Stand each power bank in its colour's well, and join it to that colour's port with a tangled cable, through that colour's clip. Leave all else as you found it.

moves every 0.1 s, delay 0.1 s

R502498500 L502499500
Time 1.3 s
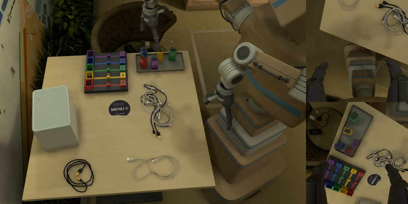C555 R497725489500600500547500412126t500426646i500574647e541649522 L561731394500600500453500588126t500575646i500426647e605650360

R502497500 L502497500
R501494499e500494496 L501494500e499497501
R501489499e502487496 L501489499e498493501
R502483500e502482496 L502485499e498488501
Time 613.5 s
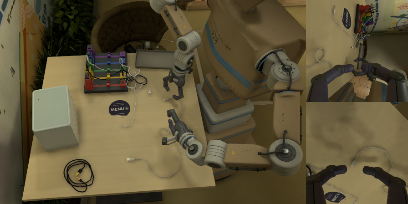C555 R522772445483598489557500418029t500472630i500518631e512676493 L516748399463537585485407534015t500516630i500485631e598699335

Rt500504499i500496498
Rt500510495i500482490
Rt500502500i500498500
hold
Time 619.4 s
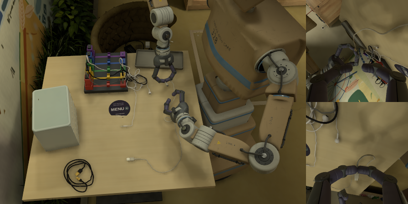C555 R515761455508593464594505534000t500493631i500508632e498670528 L520752429474528592444573462017t500517630i500483631e589716341

L498503518509494473500
L495504523507495479500
L494505524505496486500
L495504521502498493500
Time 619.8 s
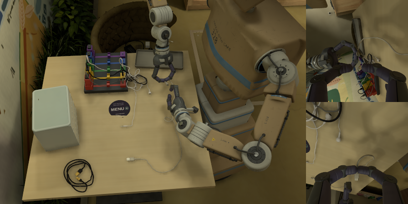C555 R514760455509593463592507539000t500493631i500508632e498670529 L519754437477526594487595470017t500517630i500483631e584720345

L497503516
hold
hold
L501499501500500500500
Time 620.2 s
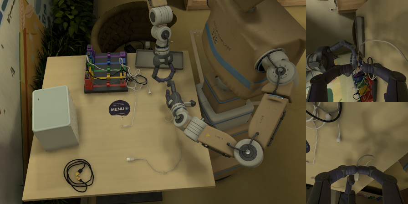C555 R514760455509593463592507539000t500493631i500508632e498670529 L517756444477526594493596472017t500517630i500483631e581723348

hold
R500498500500501500500t500525477i500464463 L501498501501499497500t500498500i500502499
R501497497500504499500 L501498501503497491500t500495498i500507497
R502495494500507498500 L501499501503497489500t500498499i500503498
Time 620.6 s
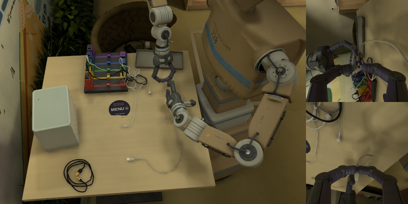C555 R514760455509593463592506538000t500493631i500508632e498670529 L517756444476526594498596473015t500516630i500484630e581723348

R503494492500509498500t500525476i500463461 Lt500500501i500500501
R504494490500508498500e503496490 Li500497502
R504494488 L500498500500500500500t500501501
R504495489
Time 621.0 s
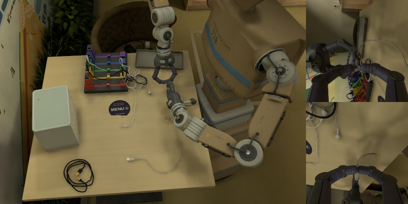C555 R515758451508592462596504528000t500493631i500508632e498669526 L517756444477526594506597475012t500515630i500486630e581724349

R503496492
R502497496
hold
hold
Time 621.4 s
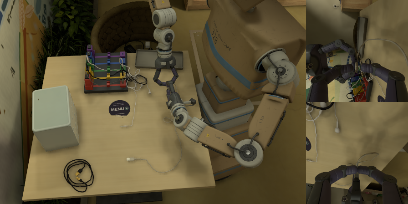C555 R516757447508592463596503527000t500493631i500508632e499668522 L517756444477526594506597475014t500516630i500485631e581724349

hold
Lt500494500i500505500
hold
Li500505500
Lt500496500i500505500
Lt500499498i500505497
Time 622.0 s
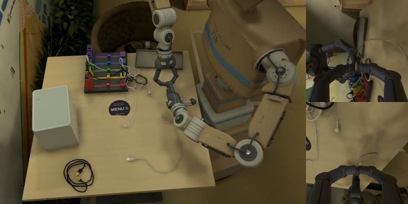C555 R516757447508592462596503527000t500493631i500508632e499668522 L517756444477526594506597475005t500511630i500489631e581724349

Lt500490492i500518487
Lt500482485i500528475
L501499501t500479483i500531471
hold
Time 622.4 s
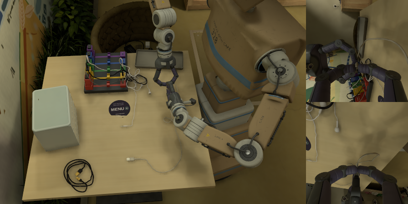C555 R516757447508592462596503528000t500493631i500508632e499668522 L517756444477526594506597475001t500509629i500491630e581724349

Lt500479483i500532471
hold
Li500533470
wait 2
Rt500524477i500465464
Rt500513488i500477480
Rt500497497i500498494
Rt500490500i500508498
Rt500490500i500510499
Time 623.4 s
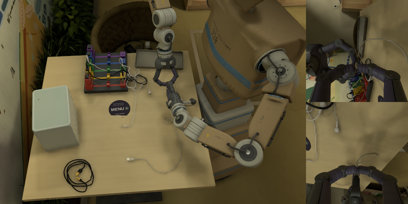C555 R516757447508592462596503528000t500492631i500507631e499668522 L517756444477526594506597475001t500508629i500491631e581724349

Ri500511501
Rt500498500i500504501
hold
R501497502
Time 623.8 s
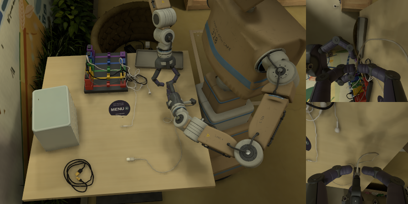C555 R516757447508592462596503527018t500483630i500517630e499668522 L517756444477526594506597475001t500508629i500491631e581724349

R500493503
R500490504
R500488505
R500490505
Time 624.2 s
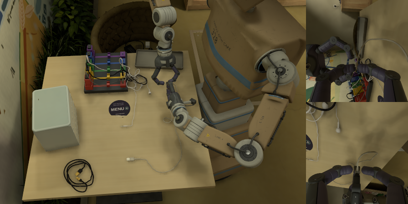C555 R516755448507592462596503527017t500483630i500517630e500667523 L517756444477526594506597475001t500508629i500491631e581724349

hold
hold
R501498501
hold
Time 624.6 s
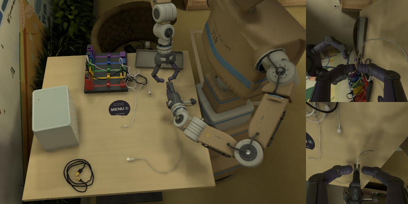C555 R515753449508592462596503527017t500483630i500517630e500665525 L517756444477526594506597475001t500508629i500491631e581724349

R501499501t500499502i500501502
Rt500488510i500512510
Rt500468517i500532517
Rt500455514i500544515 Li500533468
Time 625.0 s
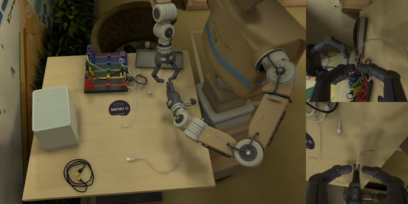C555 R516753449508592462596503527023t500480634i500519634e500665525 L517756444477526594506597475001t500508629i500491631e581724349

Rt500458505i500540506
Rt500472498i500529499
hold
Rt500495499
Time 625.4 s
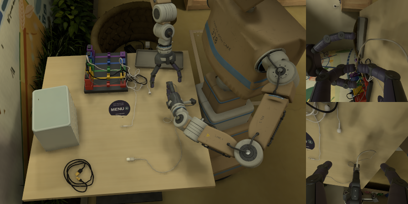C555 R516753449508592462596503528120t500430647i500567648e500665525 L517756444477526594506597475001t500508629i500491631e581724349

hold
hold
Rt500509500i500483500
Rt500517504i500470503
Rt500536507i500450501
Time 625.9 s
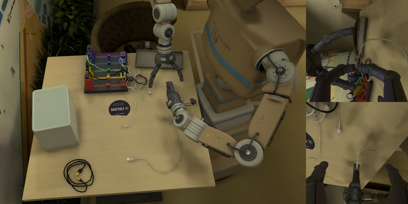C555 R516753449508592462596503528126t500426646i500573647e500665525 L517756444477526594506597475001t500508629i500491631e581724349

Rt500537504i500460498
Rt500528501i500473497
Rt500516497
Rt500512495
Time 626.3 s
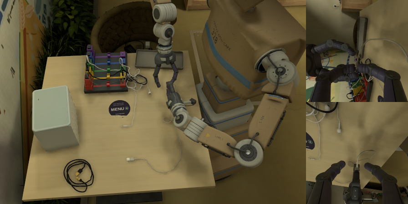C555 R516753449508592462596503528037t500468652i500522647e500665525 L517756444477526594506597475001t500508629i500491631e581724349

Rt500510495
hold
hold
hold
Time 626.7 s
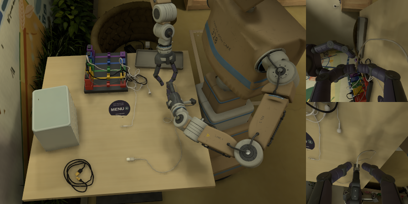C555 R516753449508592462596503528021t500481646i500518647e500665525 L517756444477526594506597475001t500508629i500491631e581724349

R501499498496501498500t500501500i500499500
R502500495492502496500
R503502493489502495500
R504503492488502495500
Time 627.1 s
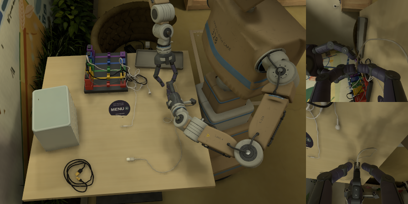C555 R516753447510589455597502526019t500482646i500518647e498668527 L517756444477526594506597475001t500508629i500491631e581724349

R503502494491502496500
R502502497495501498500 Lt500480483i500533467
R502501499
hold
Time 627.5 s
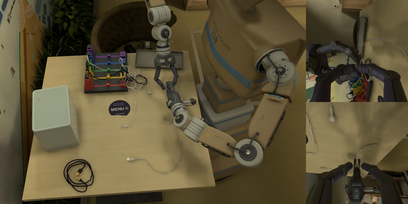C555 R517754444513583445597500523019t500482646i500517647e496675532 L517756444477526594506597475001t500508629i500491631e581724349

hold
Rt500506500i500495500
hold
R501499500500499500500t500506500i500495500
Rt500506500i500495500
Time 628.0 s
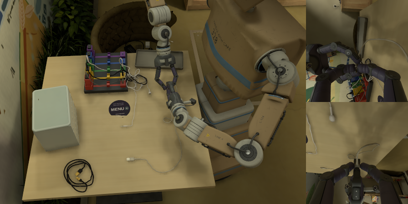C555 R517754444513583445597500524010t500487646i500514647e496675532 L517756444477526594506597475001t500508629i500491631e581724349

R501499501t500502499i500499499
Rt500516492i500477489
Rt500529481i500459471
Rt500538472i500450456
Ri500451457
hold
Rt500536474 Lt500484489i500527477
Lt500494497i500511494
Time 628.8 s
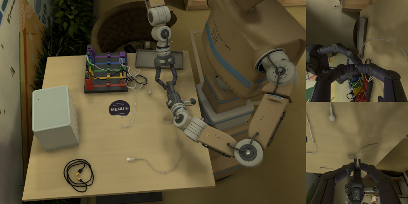C555 R517755444514583446597500524004t500491645i500511646e496675532 L517756444477526594506597475001t500508629i500491631e581724349

Lt500501500i500499500
Lt500503500i500497500
Lt500505500i500495500
Lt500509500i500492499
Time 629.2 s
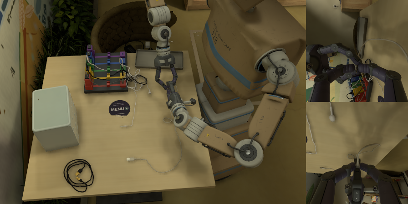C555 R517755444514583446597500524004t500491645i500511646e496675532 L517756444477526594506597475005t500510630i500489631e581724348

Lt500509500i500493499
Lt500505500i500494499
Lt500501500i500499500
Lt500499500
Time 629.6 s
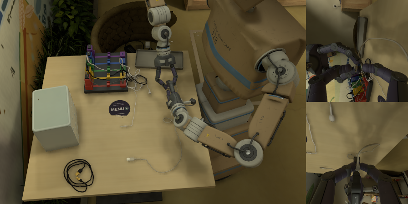C555 R517755444514583446597500524004t500491645i500511646e496675532 L517756444477526594506597475021t500519630i500481630e581724349

Li500502500
L501498500t500499500
R500499501 L502498497i500501500
R500499502 L504496489
R500500504 L505493482500500499500
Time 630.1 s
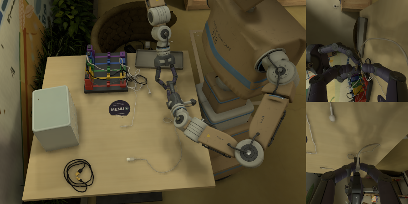C555 R517755444514583446597500524004t500491645i500511646e496675532 L517756443477526594506597475019t500518630i500483630e582723348

R499500510501501501500 L503491478501498496500
R498500516503503501500 L497490476502496491500
R497499524509508502500e504484502 L485488478504493484500
R496497531514513502500e508475496 L475487483506490477500
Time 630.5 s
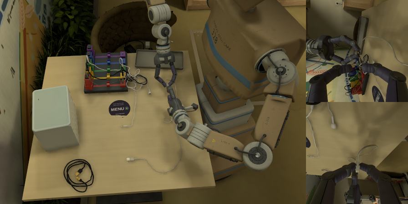C555 R516755449511585448598500521004t500491645i500511646e496675535 L516752432475526593517596477018t500518630i500483630e586720344

R495496536516518501500e509474496 L469487486508488473500
R492497540517522500500 L466488488509486471500
R489499543515526499500 L464491493509485470500
R486500544511527499500 L465495499510486471500
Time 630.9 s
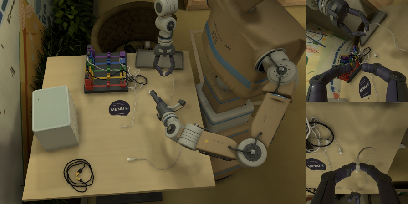C555 R513755465499595468600499492004t500491645i500511646e499664534 L502747426469528591557582495018t500518630i500483630e580718346

R484501545509528498500 L465500507511486471500
R483501544508529498500e503495518 L465505513510485472500
R481501542507529498500e503496520 L466508515511485472500
R478500540505529498500e502500525 L466509516512485472500
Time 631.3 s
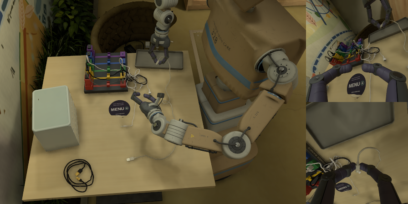C555 R506756485491598483587499450004t500491645i500511646e501661542 L486749430463529588585548520018t500518630i500483630e569720355

R474500537503530499500e502502526 L467509516512485474500
R470500536502531500500 L470508515511486476500
R468499532501530501500t500534475i500450456 L478506511508489482500
R467498527500527502500 L486504507505493489500
